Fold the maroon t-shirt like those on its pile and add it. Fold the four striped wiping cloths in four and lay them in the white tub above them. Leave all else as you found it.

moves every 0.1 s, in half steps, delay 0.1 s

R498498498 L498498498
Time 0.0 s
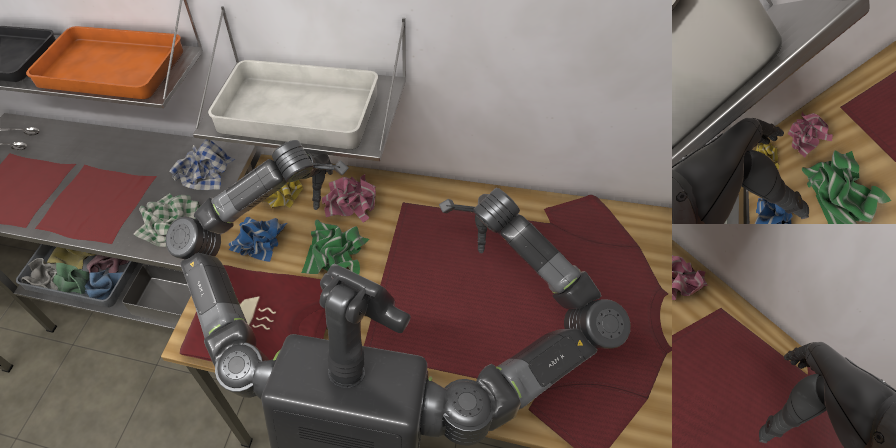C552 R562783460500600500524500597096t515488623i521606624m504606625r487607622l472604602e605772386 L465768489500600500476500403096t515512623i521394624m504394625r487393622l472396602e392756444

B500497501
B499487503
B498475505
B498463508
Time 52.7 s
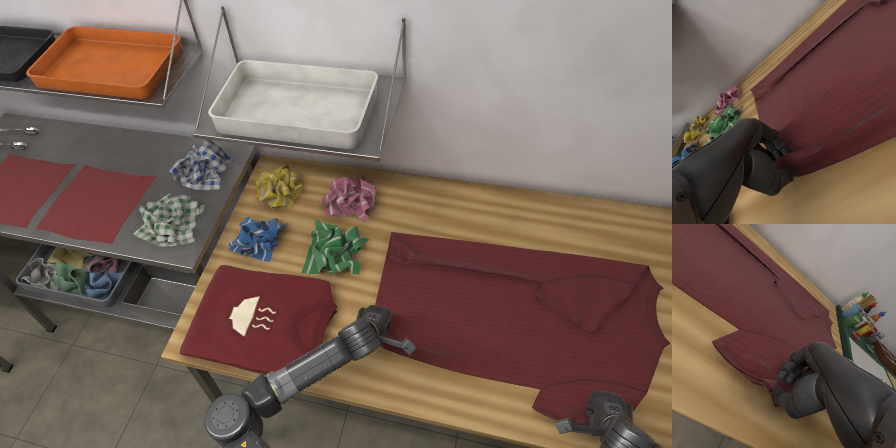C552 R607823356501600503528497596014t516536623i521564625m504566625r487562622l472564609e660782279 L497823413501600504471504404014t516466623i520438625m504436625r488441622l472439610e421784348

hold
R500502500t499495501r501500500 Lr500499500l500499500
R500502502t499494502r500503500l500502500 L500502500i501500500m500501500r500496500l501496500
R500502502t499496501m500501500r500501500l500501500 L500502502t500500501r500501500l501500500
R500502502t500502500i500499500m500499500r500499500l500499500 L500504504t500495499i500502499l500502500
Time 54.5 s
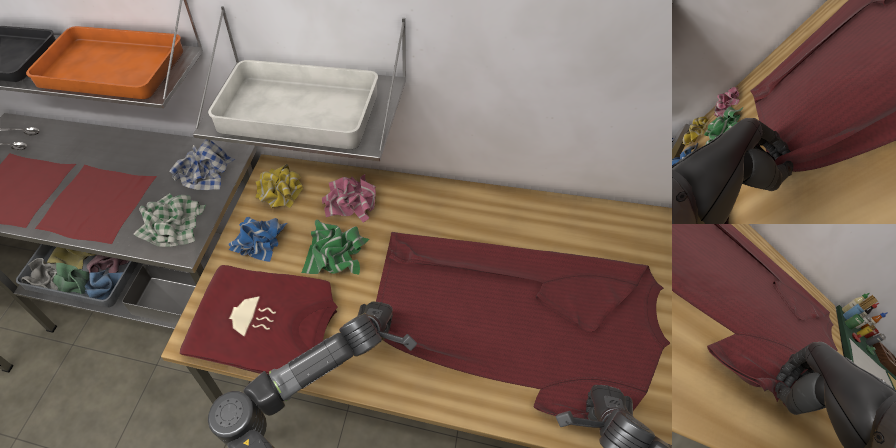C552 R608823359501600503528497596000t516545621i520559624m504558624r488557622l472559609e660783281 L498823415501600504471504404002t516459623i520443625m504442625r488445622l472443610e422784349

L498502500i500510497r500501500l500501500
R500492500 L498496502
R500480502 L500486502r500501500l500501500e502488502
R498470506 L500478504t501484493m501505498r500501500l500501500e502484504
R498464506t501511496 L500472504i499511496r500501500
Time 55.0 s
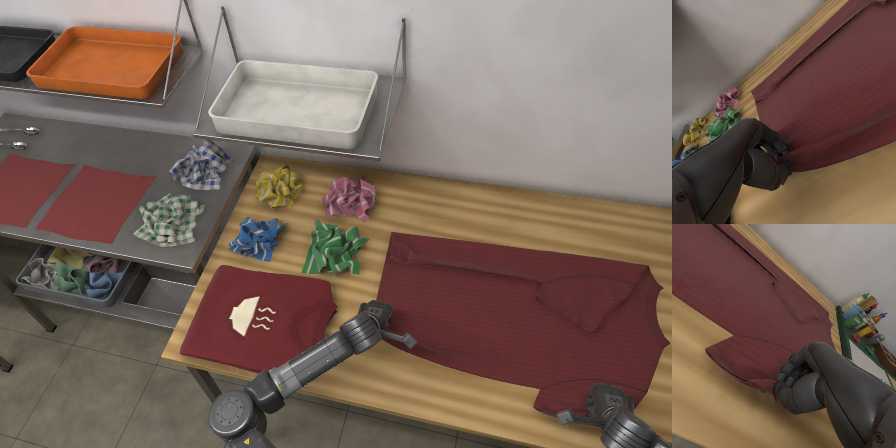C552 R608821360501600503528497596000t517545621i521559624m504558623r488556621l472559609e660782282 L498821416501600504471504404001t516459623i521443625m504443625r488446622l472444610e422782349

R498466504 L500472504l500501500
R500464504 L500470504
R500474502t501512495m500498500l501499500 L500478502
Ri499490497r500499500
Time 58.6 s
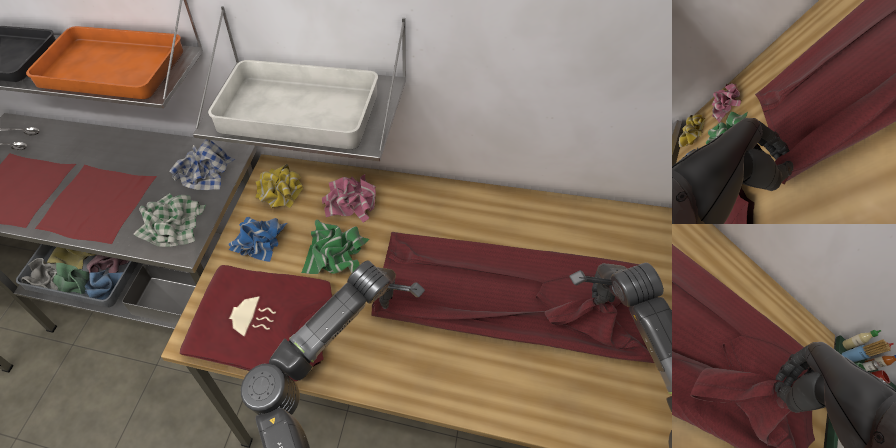C552 R623803420498600491523509597000t517545622i521559625m505557624r488554621l473557609e635776327 L500813431497599485477485404001t516459623i520443625m504443625r488448622l472445610e440776359

R509544540500500500500 L502516508494500502500
R509548538 L500520508494500502500
R508548534500500500500 L500520506
R506542526 L500518504496500500500
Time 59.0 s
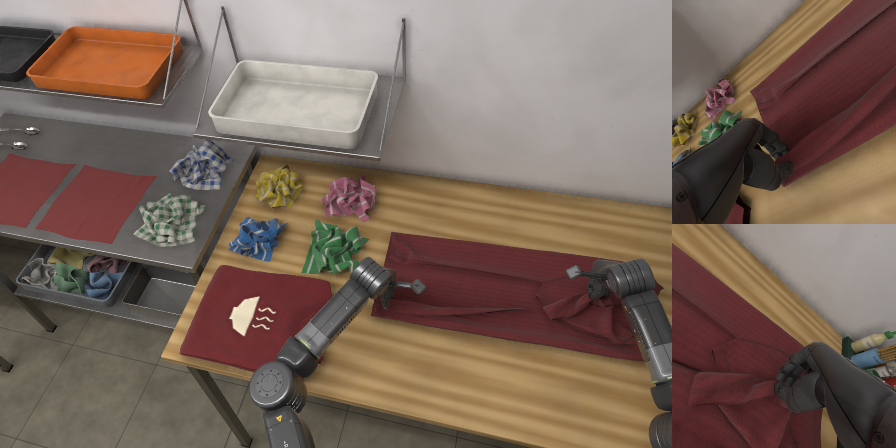C552 R625812428497600491523510597000t517545622i521559625m505557624r488554621l473557609e629778332 L501817433496598482477481405001t516459623i520443625m504443625r488448622l472445610e444777360

R504532518 L500512502
R502516508500502500500 L500506500498500500500
hold
hold
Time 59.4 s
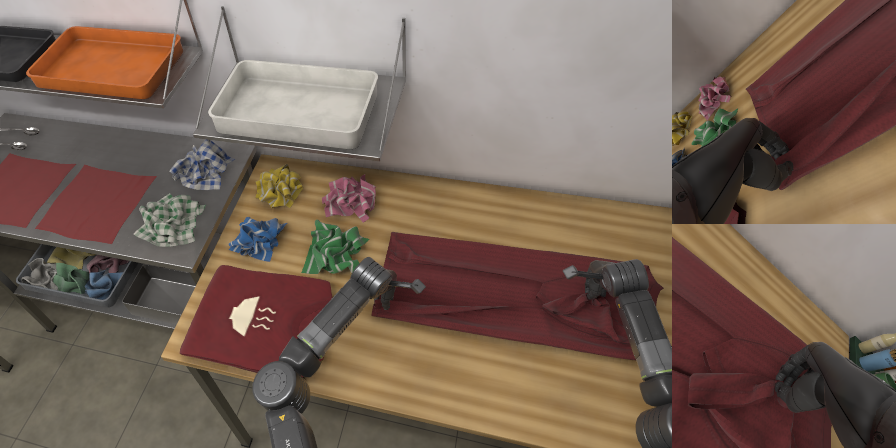C552 R625817431497599490524510597000t517545622i521559625m505557624r488554621l473557609e626779334 L501820433496598480477479405001t516459623i520443625m504443625r488448622l472445610e445778361

hold
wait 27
R500496500504500498500t500511495i499490497 L500496500504500500500t501486495i500510497
R500496504510500496500t500509496i499491497m500498499 L500496502510500498500t501488496i500509497m500503499
R500496504514500496500t500505498i499493498m500499500r500501500l500501500 L500498504514500496500t501492497i500506498m500502499r500498500l500498500
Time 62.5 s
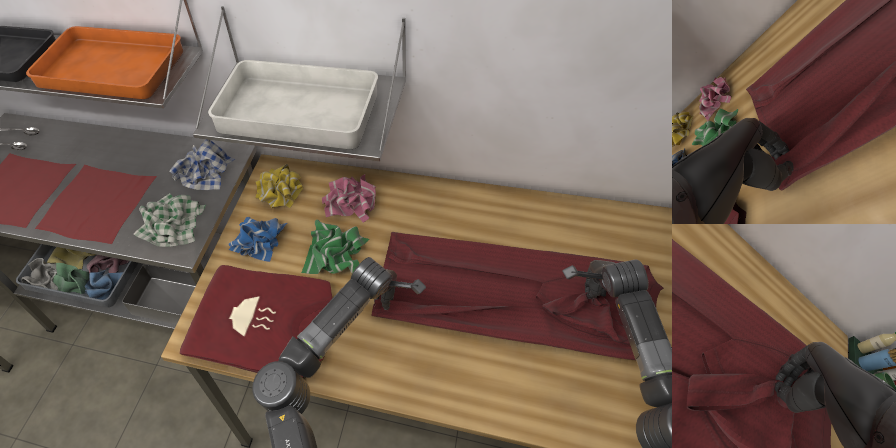C552 R626817431498600493524507597000t517545622i521559625m505557624r488554621l473557609e627779333 L501819434496598483477482404001t516459623i521443625m504443625r488448622l472445610e444778360

R500496504514500496500t499495501i500498499m499502501r500505500l500504500 L500498504514500496500t500501500i500501499m500499500r500494500l500495500e486502496
R500496502514500496500t498487502i500502500m499505501r500508500l500507500 L500496504514500496500t499509501i500496500m500496500r500492499l499491500
R500496504514500496500t499488502m500504501r500506500l500505500 L500496504514500496500t499508501i500497500m500497500r500494500l500494500
R500496504514498498500t499487502i500507501m500506501r500507500l500507500 L500498502514500496500t499512501i500492500m500494500r500492500l500493500
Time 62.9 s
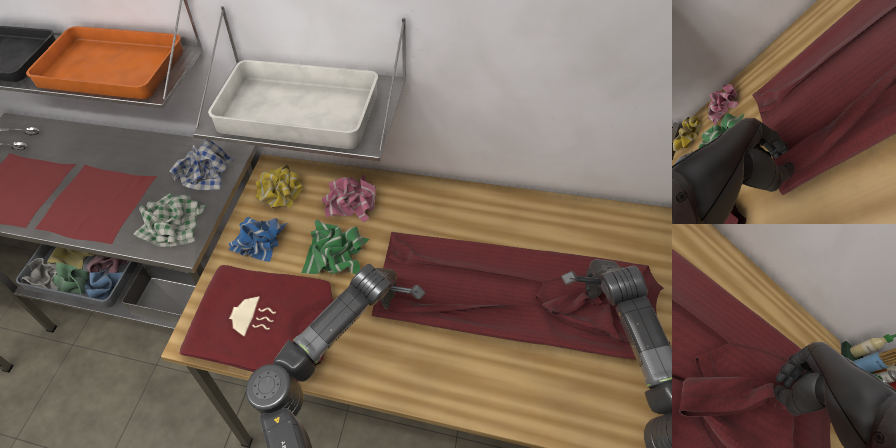C552 R626817433501600503524497597010t515535623i521560625m504561625r488561621l472563609e631782330 L501819435498600492476492403010t515465624i521440625m504440625r488441621l472438610e441779359

R500496502512500496500t500495501i500503500m500503500r500503500l500503500 L500498502512500496500t500504500i500497500m500498500r500496500l501497500
R500498502514500496500t500494500i500506500m500506500r500506500l500506500 L502496504514500496500t500506500i500494500m500494500r500493500l500493500
R500498502514500496500t500498500i500502500m500502500r500502500l500502500 L502496504514500496500t500502500i500498500m500497500r500497500l500497500
R502496502514500496500t500494500i500506500m500506500r500506500l500506500 L500496504514500496500t500506500i500494500m500494500r500494500l500494500
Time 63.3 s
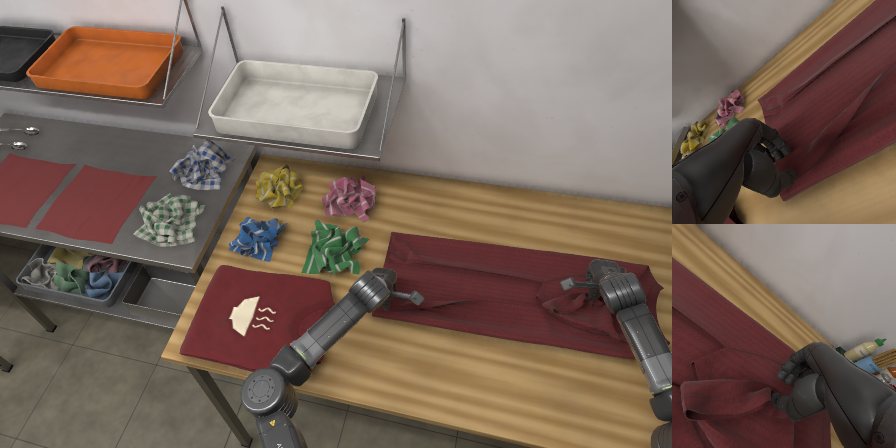C552 R626816434503599512523488596023t515528624i521566625m504566625r488567621l472568609e633784328 L502819437501600502476502403023t515472624i521434625m504434625r488434621l472432610e438780358

R500496502516500496500t500497500i500502500m500502500r500502500l500502500 L500496504514500496500t500503500i500497500m500497500r500498500l500498500
R500498502516500496500t500494500i500506500m500506500r500506500l500506500 L500496504516500496500t500506500i500494500m500494500r500494500l500494500
R500498502516500496500t500498500i500502500m500502500r500502500l500502500 L502498504516500496500t500503500i500497500m500497500r500497500l500497500
R498496502514500496500t500494500i500506500m500506500r500506500l500506500 L500496504516500496500t501506500i500494500m500494500r500494500l500494500
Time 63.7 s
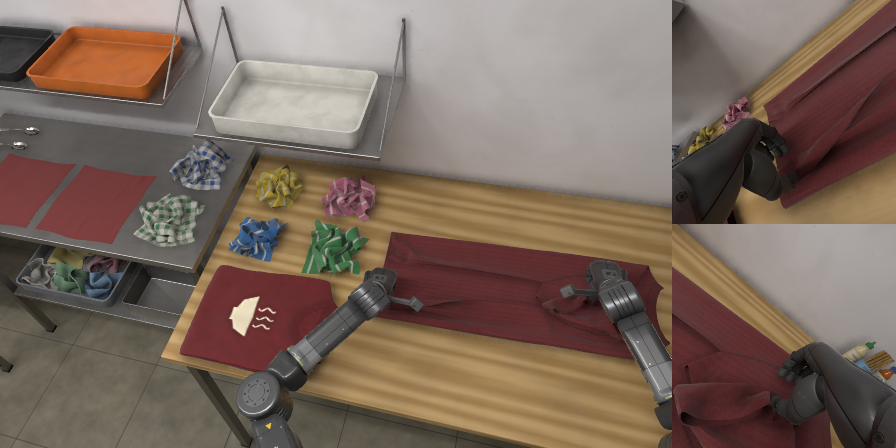C552 R626816436506597522523477595033t515523624i521571625m504571625r488572621l472573609e636786325 L502819438503599512476512404034t514477624i521429625m504429625r488428621l472426610e435782357

R500498500514500496500t500498500i500502500m500502500r500502500l500502500 L502496504516500496500t501503500i500497500m500497500r500497500l500497500
R500496502516500496500t500493500i500506500m500506500r500506500l500506500 L500496504514500496500t500506500i500494500m500494500r500494500l500494500
R500496502514500498500 L500498504514500496500r500496500
R500498500510500498500 Li500497500
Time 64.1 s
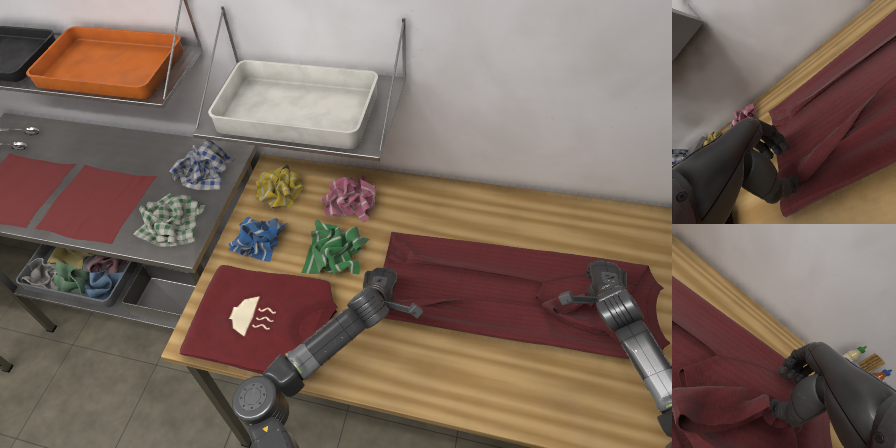C552 R627816437508595532522467592044t515517624i521576625m504577625r488577622l472579609e638788322 L502819440505597522477522405045t515483624i521423625m504423625r488423621l472421610e433784355

L500498500504500498500
hold
hold
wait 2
R500500510 L502500508
